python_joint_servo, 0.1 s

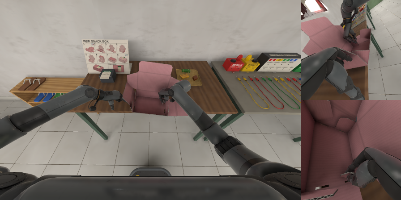R joints 24 24 -29 93 42 -66 -14, 593 -93 826, -1 -1 -100, 66 75 -2, 0, tips 12 37 123, 24 47 124, 6 45 62, -14 43 55. L joints 24 72 -40 113 99 -39 -40, 520 195 881, 9 -19 -98, -42 88 -21, 68, tips 17 13 122, 28 -100 125, 6 -43 75, -13 -40 67. Torso joints 677. Base. Head 0 52. Camera 120 1 1426, 63 0 -78, 0 -100 0
right.servo_j([0.421, 0.421, -0.506, 1.627, 0.734, -1.157, -0.249])
right.gripper.move(0.000)
right.move_thumb(0.012, 0.037, 0.123)
right.move_index(0.024, 0.047, 0.124)
right.move_middle(0.006, 0.045, 0.062)
right.move_ring(-0.014, 0.043, 0.055)
left.servo_j([0.414, 1.255, -0.693, 1.969, 1.727, -0.680, -0.697])
left.gripper.move(0.068)
left.move_thumb(0.017, 0.013, 0.122)
left.move_index(0.028, -0.100, 0.125)
left.move_middle(0.006, -0.043, 0.075)
left.move_ring(-0.013, -0.040, 0.067)
torso.move(0.677)
base.move(0.000, 0.000, 0.000)
head.move(0.000, 0.899)

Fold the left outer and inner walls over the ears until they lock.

right.servo_j([0.442, 0.411, -0.507, 1.562, 0.784, -1.162, -0.280])
right.move_thumb(0.019, 0.056, 0.115)
right.move_index(0.023, 0.030, 0.115)
right.move_middle(0.006, 0.045, 0.064)
right.move_ring(-0.013, 0.042, 0.057)
left.servo_j([0.385, 1.250, -0.760, 2.052, 1.459, -0.505, -0.396])
left.gripper.move(0.071)
left.move_index(0.029, -0.110, 0.121)
left.move_ring(-0.013, -0.040, 0.066)
